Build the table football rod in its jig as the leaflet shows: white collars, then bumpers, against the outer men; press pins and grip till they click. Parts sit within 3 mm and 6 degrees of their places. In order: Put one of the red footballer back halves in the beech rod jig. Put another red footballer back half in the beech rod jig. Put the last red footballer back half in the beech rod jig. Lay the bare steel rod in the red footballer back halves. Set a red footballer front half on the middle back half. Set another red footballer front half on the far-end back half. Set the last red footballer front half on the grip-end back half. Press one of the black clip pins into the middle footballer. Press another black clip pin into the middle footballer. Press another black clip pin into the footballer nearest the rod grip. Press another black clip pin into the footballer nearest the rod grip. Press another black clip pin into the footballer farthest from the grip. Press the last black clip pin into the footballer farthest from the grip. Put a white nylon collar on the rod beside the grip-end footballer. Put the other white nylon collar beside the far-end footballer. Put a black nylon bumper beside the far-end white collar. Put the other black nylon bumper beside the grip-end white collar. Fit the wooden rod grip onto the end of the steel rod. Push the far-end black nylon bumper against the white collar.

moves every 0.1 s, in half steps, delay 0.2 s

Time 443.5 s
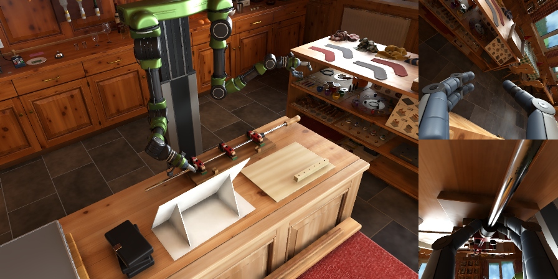C534 R465758563542581540425506566022t500480645i512516645m488522647e420722638 L632701706577558525563436456049t500534645i512468646m488468646e504722706

hold
hold
R499498502t500499500i500502500
R499488502
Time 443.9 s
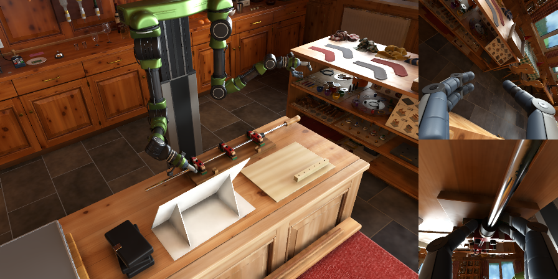C534 R465758563542581540425506566036t500473645i512525646m488527647e420722638 L632701706577558525563436456049t500534645i512468646m488468646e504722706

R499476502
R499462502
R499456502
R499462502
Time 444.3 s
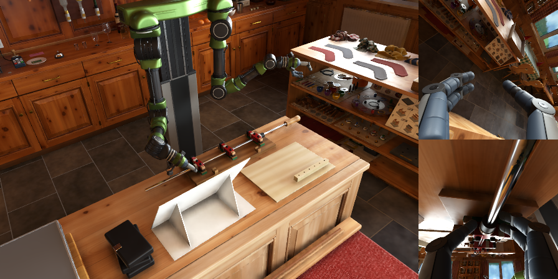C534 R465756563542582540425506566038t500472645i512527646m488527647e420722638 L632701706577558525563436456049t500534645i512468646m488468646e504722706

R500474500
hold
hold
R499496502
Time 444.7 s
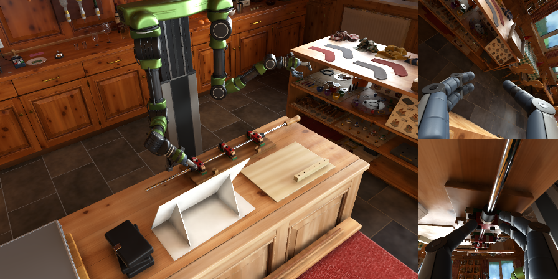C534 R465750563542582540425506566038t500472645i512527646m488527647e420722637 L632701706577558525563436456049t500534645i512468646m488468646e504722706

hold
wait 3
R497480500t500497500i500502500m500502500
R494458498t500495500i500505500m500505500
R489434494
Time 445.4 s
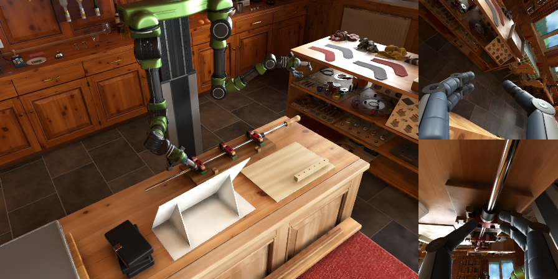C534 R465750563542582540425506566038t500472645i512527646m488527647e420722636 L632701706577558525563436456049t500534645i512468646m488468646e504722706

R485422494t500496500i500504500m500504500
R483414490
R481414489
R483428490
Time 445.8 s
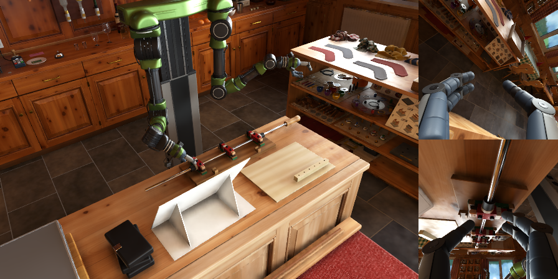C534 R464741562542582540425506566047t500467645i512532646m488532647e421722634 L632701706577558525563436456049t500534645i512468646m488468646e504722706

R485444494
R490466497
hold
hold
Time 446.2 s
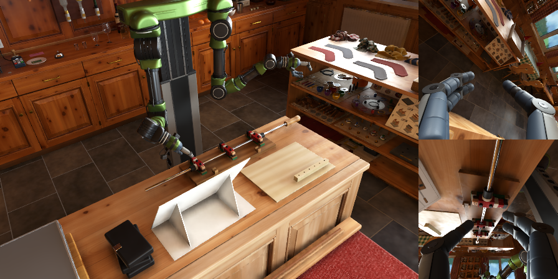C534 R461729560542582540425506566050t500466645i512533646m488532647e421721628 L632701706577558525563436456049t500534645i512468646m488468646e504722706

hold
hold
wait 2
L488502493500504503500
L476506482498508506500
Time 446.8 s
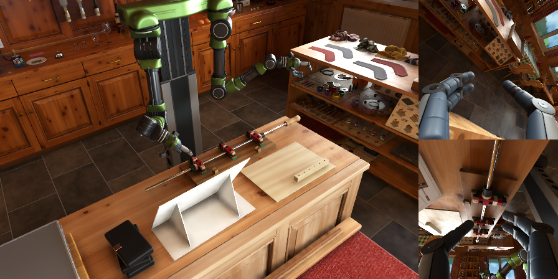C534 R461727560542582540425506566050t500466645i512533646m488533647e421721626 L632701706577558525563436456049t500534645i512468646m488468646e504722706

L455512464498514513500
L436520445496522519500
L421534422496534529500
L409550401495544536500
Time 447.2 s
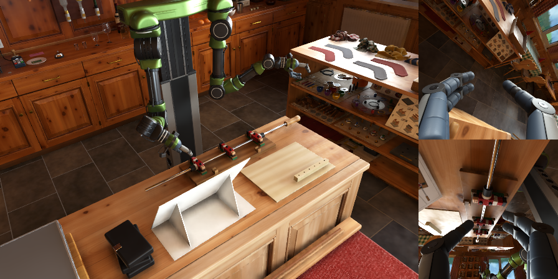C534 R461727560542582540425506566050t500466645i512533646m488532647e421721626 L628702702576562521563438454049t500534645i512468646m488468646e501722706

L406562388498552543500
L404570381499558544500
L399572388501560546500
L390574396502560544500
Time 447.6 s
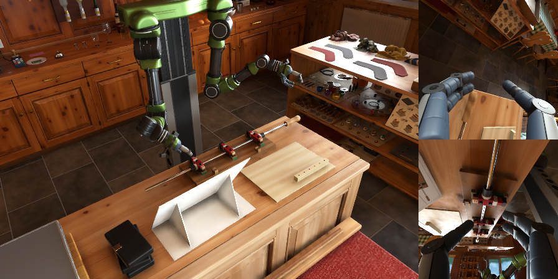C534 R461727560542581540425506566050t500466645i512533646m488533647e421721626 L614711686565576503562450440049t500534645i512468646m488468646e494721708

L382564398505564541500
L377548394503570537500
L377530391503576532500
L377514391503582527500
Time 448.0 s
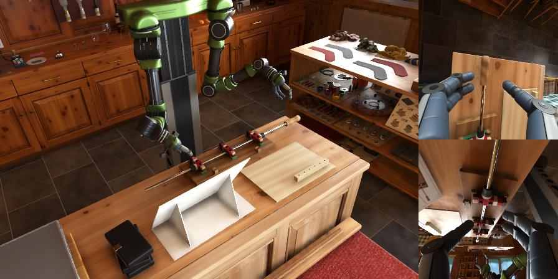C534 R461727560542582540425506566050t500466645i512533646m488533647e421721626 L596722668544589487548464420049t500534645i512468646m488468646e491720711

L375506400502582521500
L375502413501580518500
L384498432501572516500
L400494446502564511500
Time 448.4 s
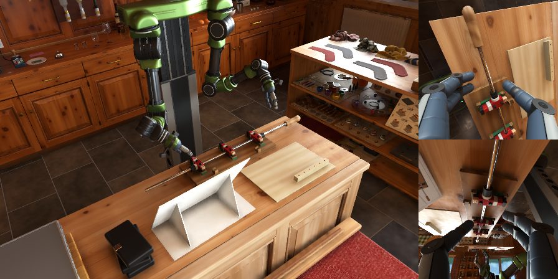C534 R461727560542581540425506566050t500466645i512533646m488533647e421721626 L576725651522594475514471405049t500534645i512468646m488468646e493721713

L426496462500548507500
L452500474500534507500
L472502484499522504500
L484502491499514504500
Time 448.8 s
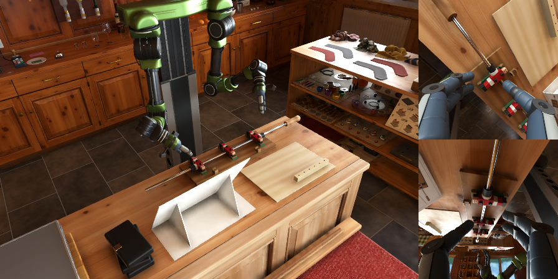C534 R461727560542581540425506566050t500466645i512533646m488532647e421721626 L560725642508595471484472405049t500534645i512468646m488468646e496721714

hold
hold
hold
hold
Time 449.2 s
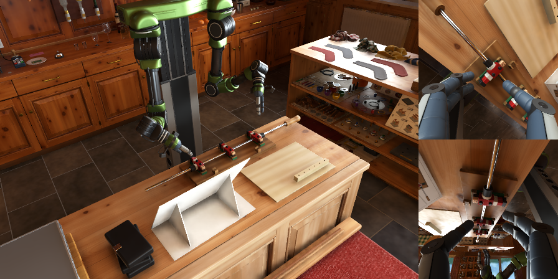C534 R461727560542581540425506566050t500466645i512533646m488533647e421721626 L558725640503595470477472407049t500534645i512468646m488468646e498721714

hold
hold
hold
hold
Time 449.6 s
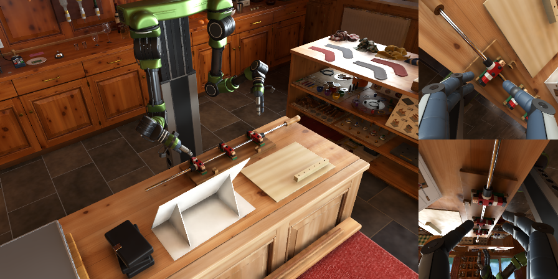C534 R461727560542581540425506566050t500466645i512533646m488533647e421721626 L558725640503595470477471407049t500534645i512468646m488468646e498721714

L499498502
hold
hold
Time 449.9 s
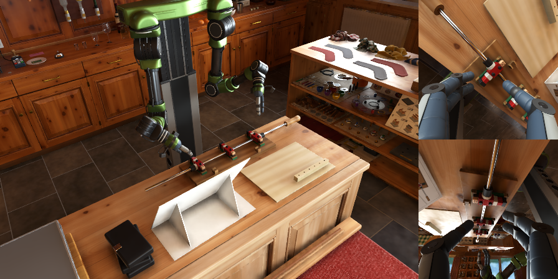C534 R461727560542581540425506566050t500466645i512533646m488533647e421721626 L558725640503595470477471407049t500534645i512468646m488468646e498721714

L499500502
done
